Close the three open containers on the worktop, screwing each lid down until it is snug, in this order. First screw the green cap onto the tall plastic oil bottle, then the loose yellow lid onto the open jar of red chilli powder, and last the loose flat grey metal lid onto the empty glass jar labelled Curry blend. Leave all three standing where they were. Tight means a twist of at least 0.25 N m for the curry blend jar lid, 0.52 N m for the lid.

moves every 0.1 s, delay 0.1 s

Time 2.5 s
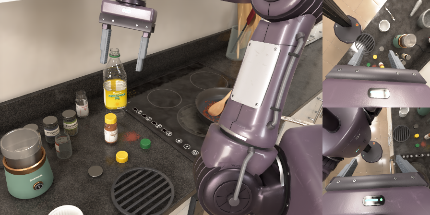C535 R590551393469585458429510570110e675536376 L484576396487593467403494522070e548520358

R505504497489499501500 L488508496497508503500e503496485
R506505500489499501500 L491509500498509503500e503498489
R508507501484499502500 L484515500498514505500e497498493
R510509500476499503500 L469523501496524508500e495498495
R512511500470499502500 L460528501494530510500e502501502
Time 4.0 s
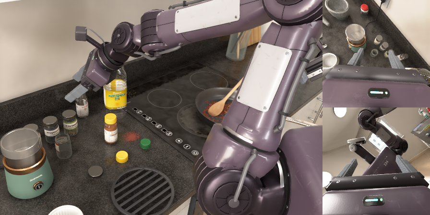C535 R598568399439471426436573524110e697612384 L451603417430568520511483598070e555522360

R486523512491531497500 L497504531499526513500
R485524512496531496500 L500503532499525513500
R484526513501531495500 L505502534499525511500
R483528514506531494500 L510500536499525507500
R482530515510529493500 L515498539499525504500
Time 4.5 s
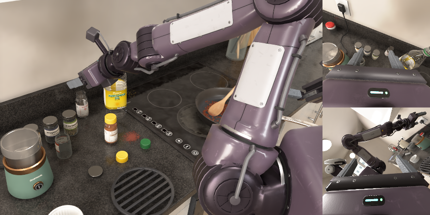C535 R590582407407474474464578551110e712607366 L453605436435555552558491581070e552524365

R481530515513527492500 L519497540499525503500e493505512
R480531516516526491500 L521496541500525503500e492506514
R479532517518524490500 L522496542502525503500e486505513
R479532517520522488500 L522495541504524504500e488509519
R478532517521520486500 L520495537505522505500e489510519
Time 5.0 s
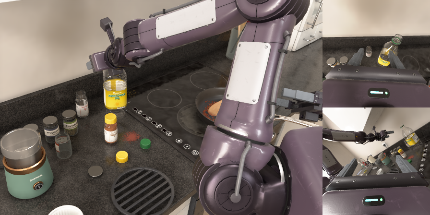C535 R579600416401492515508559580110e713606366 L465603459462550577588495547070e547527372

R477533518521519484500 L518495532505519506500e486508515
R477532518520517483500 L513496523504514505500
R478531518519515481500 L509497514504509503500
R480528516517513481500 L505497507503505501500
R483522513514511484500
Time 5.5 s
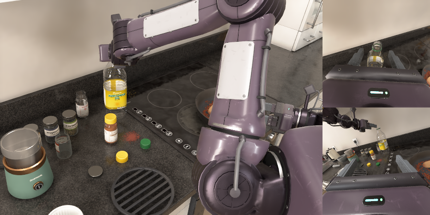C535 R567618427412512545547518587110e703612378 L472602471478542588597500525070e541530377

R488516510511508487500
R493511505507505491500
R497506502504503495500 L501499499
hold
hold
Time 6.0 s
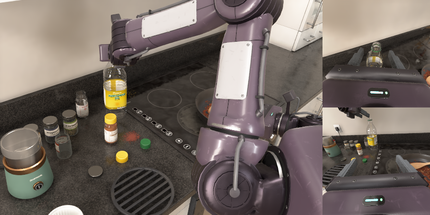C535 R563623430418519555556499583110e697614384 L472602471478542588597500524070e541530377

L501499499500500501500
hold
hold
hold
L500498498
R501498498 L501498497
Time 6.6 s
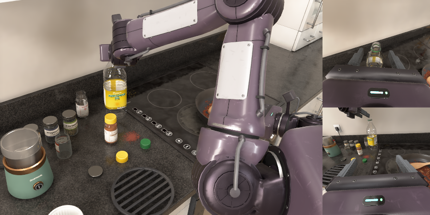C535 R563623430418519555556500583110e697614384 L472601472478542588597500524070e541530377

hold
hold
hold
L499501503
L498504509e500510513
L496508516e501516520
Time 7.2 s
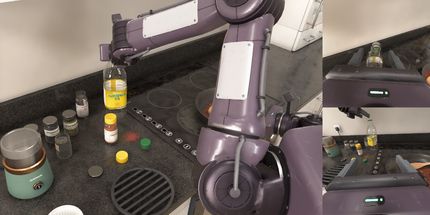C535 R563623430418519555556500583110e697614383 L471602472478542588597500524070e542531379

L496510522e495517520
L495510522e492515517
L495509518e495517517
L497506512e500516515
L499502506e502512511
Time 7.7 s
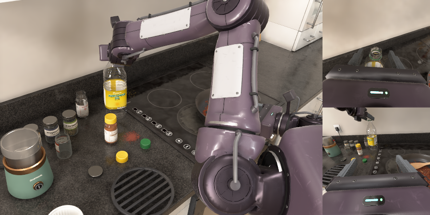C535 R563623430418519555556500583110e697614384 L469608484478542588597500524070e540539388

L500499502e501507506
L501499499500500500500
hold
L501499499500500500460
L500499499500500500460
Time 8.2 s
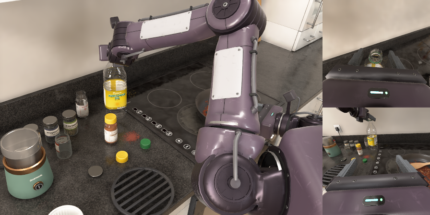C535 R563623430418519555556500583110e697614384 L469608485478542588597500524070e541541389

L501499499500500500460
hold
L501499498500500500460
L500499498500500500460
L500499499500500500467
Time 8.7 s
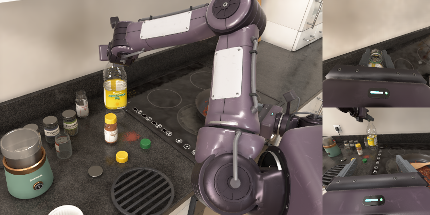C535 R563623430418519555556500583110e697614384 L469608485478543588597500524031e541541389

hold
hold
hold
L501495498
L502492498
L507488497499503500500
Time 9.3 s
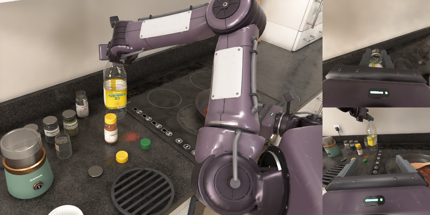C535 R563623430418519555556500583110e697614384 L469607485478543588597500524030e541540388

L514487494498505500500
L523487490496509500500
L532490487494513500500
L539493484494516499500
L544496482494518499500e501491491
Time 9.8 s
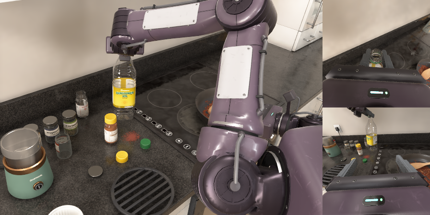C535 R563623430418519555556500583110e697614384 L482602480495550586600501505030e544536384

L547498482495520499500
L547498481496520498500
L547499480498519497500
L547498480499519497500
L547498480500519497500e496494493
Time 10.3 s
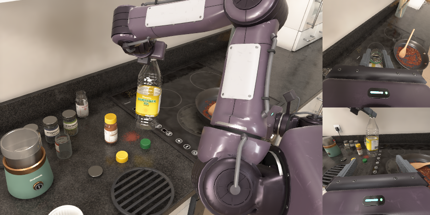C535 R563623430418519555556500583110e697614383 L507601470527555579595497470030e546532379

L546498479502518497500e491489487
L546497479503517498500e492489486
L545496479504516498500e492489485
L545497480505515498500e495492488
R500500501 L544497480505514499500e500495493
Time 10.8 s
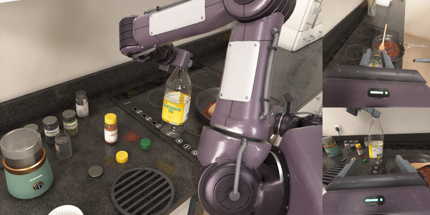C535 R563623430418519555555500583110e697614384 L532600459552548570582496442030e543526371

R494500508501503501500 L537497483505512499500e496494491
R488501516501506502500 L530497486505510499500e492495492
R485502520501507503500 L520498490503507499500e496498496
R486501518502506503500 L512498493502504499500
R492500510502504502500 L507499495
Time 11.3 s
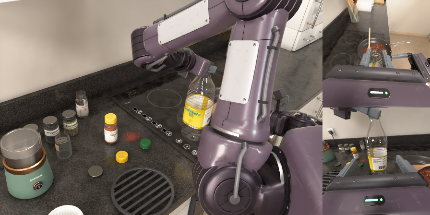C535 R557624438423515562563500578110e688618388 L546599453563543564571500430030e543524367

hold
R501499498
hold
R499500500
R495501504
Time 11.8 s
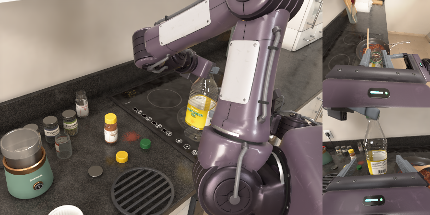C535 R556624439424514563564500577110e687619389 L547599452564542564571500430030e543524367

R490501508500501500500
R482502514500502500500
R475504520500503500500
R471504523500504500500
R472504522500504500500
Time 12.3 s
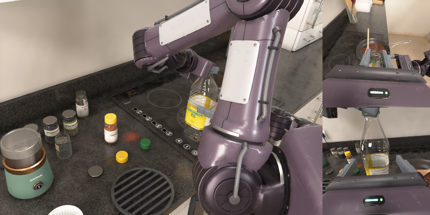C535 R545626449427514566567500574110e674621395 L547599452564543564571500430030e543524367

R480503516
R488502510500501500500
R496500504
hold
hold
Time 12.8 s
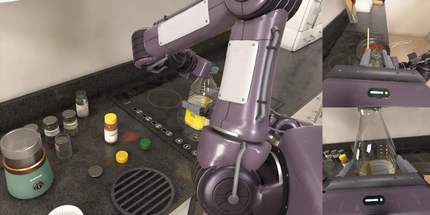C535 R539627454428514568569500573110e666621397 L547599452564542564571500430030e543524367

R501499499501500500460
R501499499501500500460
R501499499500500500460
R501499499
R501499499500500500460 L501499499
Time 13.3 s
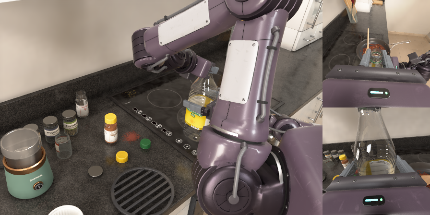C535 R539627454428514568569500573087e667621397 L547599452564542564571500430030e543524367

R501499499500500500460
R501499499500500500490
R501499498500500500490
R501499498500500500490
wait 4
L501499499500500500533
hold
hold
hold
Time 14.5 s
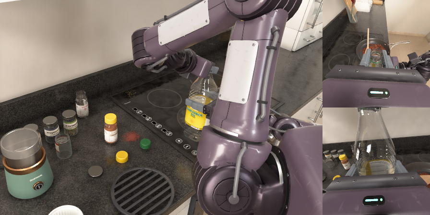C535 R539627454428514568569500573078e666621397 L547599452564543564571500430030e543524367

hold
hold
hold
hold
L499498496
L496496493
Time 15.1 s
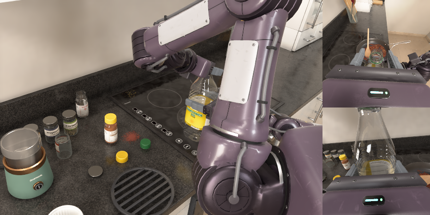C535 R539627454428514568569500573078e666621397 L547599452564543564571500430063e543523367

L491495489498500500500
L485495486495498500500e493496493
L479499484489496500500e493495490
L476505484483493501500e497497494
L474513488478490502500e503500501
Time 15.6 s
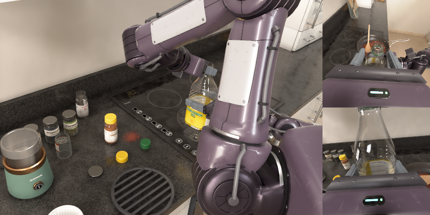C535 R539627454428514568569500573078e667621397 L538598446561550561574491434063e541521362

L475521492474487502500
L475529495471484503500
L473534497471482504500
L472538497473481505500
L472542497475480506500
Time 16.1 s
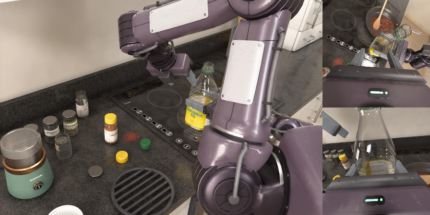C535 R539627454428514568569500573078e666621397 L523613443542580542590470468063e544525370

L472545497477479508500
L474547496479479509500e502521528
L476549496480479509500e501523528
L478551495482479510500e502528529
L480547495485481511500e503528527
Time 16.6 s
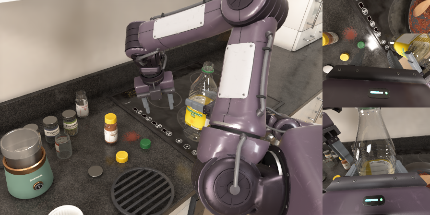C535 R539627454428514568569500573078e666621397 L508640442517597516596481518063e546537385

R501499499 L484540496488484510500
L488530496492488508500
L493519497495492505500
L497509498497496503500
L499503498
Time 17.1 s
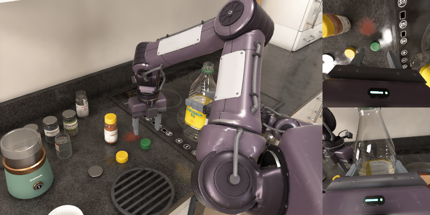C535 R539627454428514568569500573078e666621397 L501657441501600500591499542063e546546393

hold
hold
hold
L501504499
L502509498
L502516497
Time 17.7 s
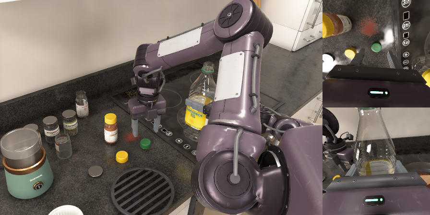C535 R539627454428514568569500573078e666621397 L500659440500600500591500542063e546548394

L502521497e501516510
L502522498e503521512
L502518499e502518510
L502512499
L501506499
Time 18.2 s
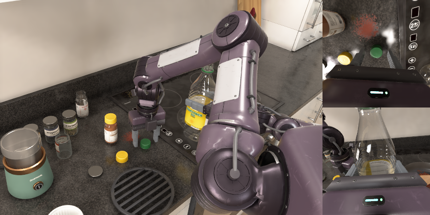C535 R539627455428514568569500573078e666621397 L501670440500600500591500542063e547555398

L501502498
hold
L501499499
L501499499500500500460
L501499499500500500460
L501499499500500500460
hold
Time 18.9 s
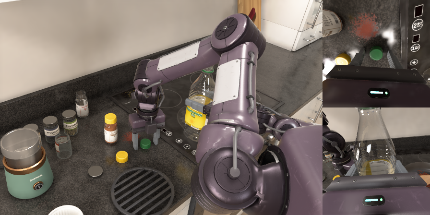C535 R539627454428514568569500573078e666621397 L501671440500600500591500542063e547556399

hold
L501499499500500501460
L501499499500500501464
hold
hold
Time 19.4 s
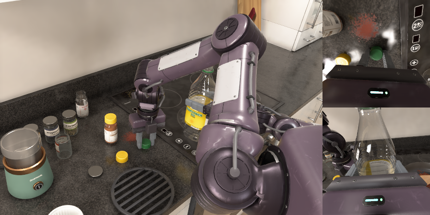C535 R539627454428514568569500573078e666621397 L501671440500600500591501542035e548556399

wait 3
L501494498501499500500
L501489498501497500500
L503480498500493499500
L505471497500488499500
L507460497501482499500
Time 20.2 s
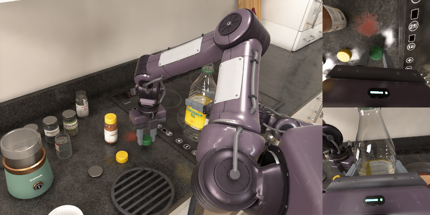C535 R539627454428514568569500573078e666621397 L501665440500600500587499549035e548553397

L509453496501476498500
L510449496501472498500
L511448496501469498500
L511447496501468497500e494469468
L510447495500468496500e495474470
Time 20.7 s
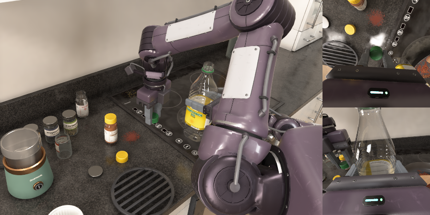C535 R539627454428514568569500573078e666621397 L507636438503600504546495588035e550533379

R498499497 L510447495500468496500e502483477
R495499496 L511447496500468496500e507489482
R490499493 L512447496499468496500e504491484
R485499490 L511448495499468496500e500492485
R481499488 L510450495499469496500e495491485
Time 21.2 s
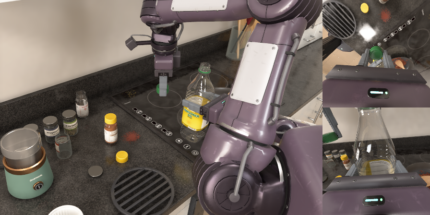C535 R534627452428514568569500573078e662622398 L512607436506600507486493599035e553525366

R477498486 L509452496499470495500e490491486
R475499484 L508462496499474496500
R475500485 L507475497499479497500
R475499485 L506487498500486497500
R477498485 L504496498500492498500
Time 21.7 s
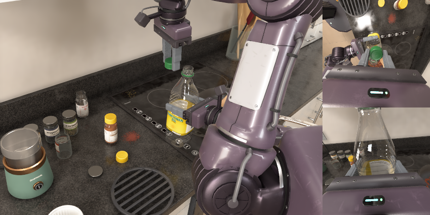C535 R520627445428514568569500573078e649622399 L516590434509599510445497584035e548520358

R480499487
R484499489 L502500499500499500500
R489498492 L502501499
R494498494 L502503499
R498499497 L501503499
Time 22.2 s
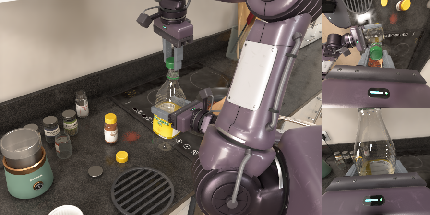C535 R511627440428514568569500573078e641622399 L516591434510599510442497582035e549520358

hold
hold
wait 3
R502499498 L502499498
hold
hold
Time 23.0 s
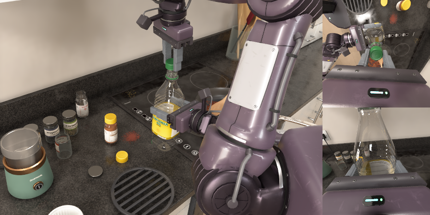C535 R511627440428514568569500573078e641622399 L516591434510599510442497582035e549521358

hold
L501502499
L500506499
L500507499
L501505499
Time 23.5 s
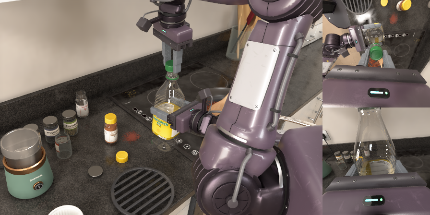C535 R511627440428514568569500573078e641622399 L516594435510599510442498582035e550521359

L503502500500500501500
L505500502498500502500
L504500501494500506500
L502502500491500509500
L501504499494500506500
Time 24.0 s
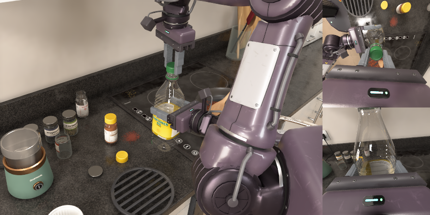C535 R511627440428515568569500573078e641622398 L517595435502600501443500582035e551523362

L500505498
L500505497
L500504497
hold
hold
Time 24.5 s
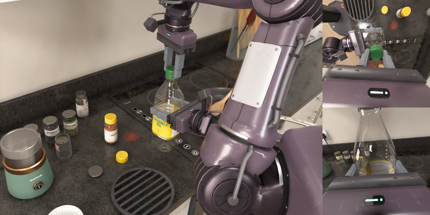C535 R511627440428514568569500573078e641622399 L516597435501600500443500582035e553524364

hold
L502500499500522501500
L501500499500543501500e504506510
L501500499500551501500e502505507
L501500499501552501500e501503504
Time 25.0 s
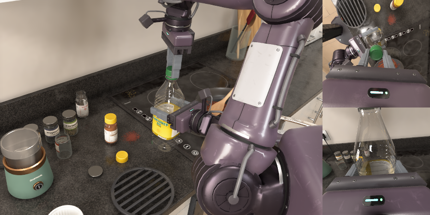C535 R511627440428515568569500573078e641622398 L517597435501600500490501600035e554525365

L501500498501552501500e501502503
L501499498501551501500e500501503
L501500499501552501500e500501504
L501500500501552501500e499501503
L501500500501551501500e499502504
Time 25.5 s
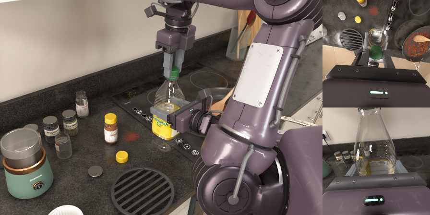C535 R511627440428514568569500573078e641622399 L517597435501600500571500571035e554525365

L501499499501551501500e500502504
L501499499501552501500e500501503
L501500499501552501500e499500502
L501500499501551500500e500501504
L501499499501551500500e500502504
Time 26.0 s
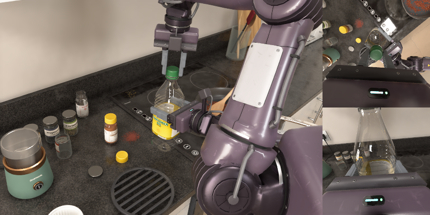C535 R511627440428514568569500573078e641622399 L517597435500600499596499471035e554525365

L501499500501551501500e500502503
L501499500501551501500e499501502
L501499499501552500500e498500502
L501499499501552500500e499501502
L501499499501551500500e500502504
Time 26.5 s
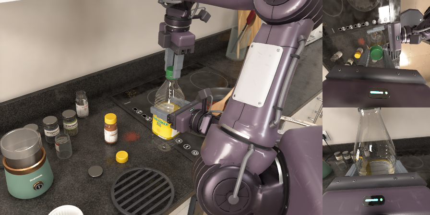C535 R511627440428514568569500573078e641622399 L516598435500600499539499408035e554525365

L502499499501551500500e499501503
L502499500501552500500e499500502
L502499499501552500500e498500502
L501499499501551500500e497501502
L501499499501549500500e498501503
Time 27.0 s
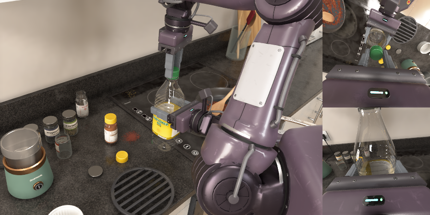C535 R512627440428514568569500573078e641622399 L517598435500600500445500416035e554525366

L501498499500540500500e498501503
L501498499500529500500
L502499499501516500500
hold
hold
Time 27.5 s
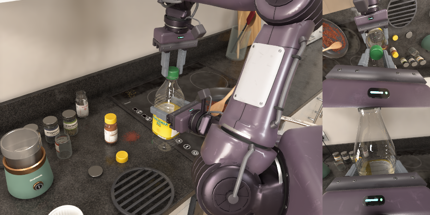C535 R512627440430514570571500571078e640622399 L516598435500600500411500453035e555526366

hold
L501498498500503500534
hold
hold
hold
hold
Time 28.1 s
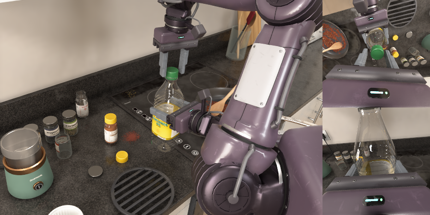C535 R511627440428514568569500573078e641622399 L516597435500600500411500455062e555526366

hold
hold
L501500499500496500500
L501500499500490500500e494498499
L501499498500481500500
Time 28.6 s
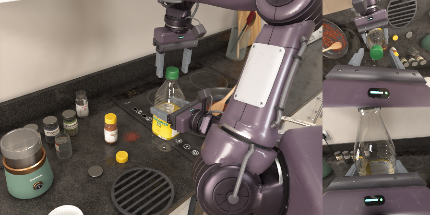C535 R511627440428514568569500573078e641622399 L516598435500600500414500449069e555525365

L501498498500472500500
L502499499500463500500e496499501
L502499499500456500500e499502504
L501499499500454500500
L501500499501454499500e497500501
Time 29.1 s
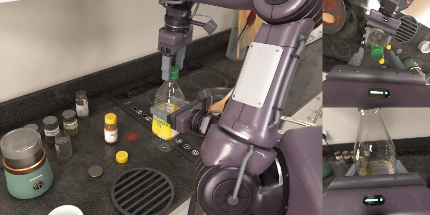C535 R512627440428514568569500573078e641622399 L517597435500600500468500405069e553524364

L502500498503459495500
L503501499505465492500e496498499
L503501500508473488500
L504502501511479485500e492497496
L504501501513484482500e491497497
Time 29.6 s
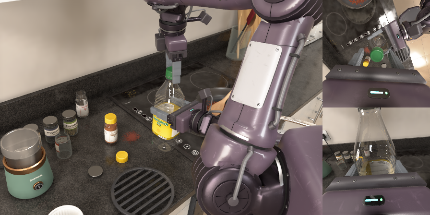C535 R511627440428514568569500573078e641622399 L517599436515598515530510405069e551522361

L504501501514487481500
L504500501514488480500
L504500501513489479500
L503500500513490478500
L503500500512491478500
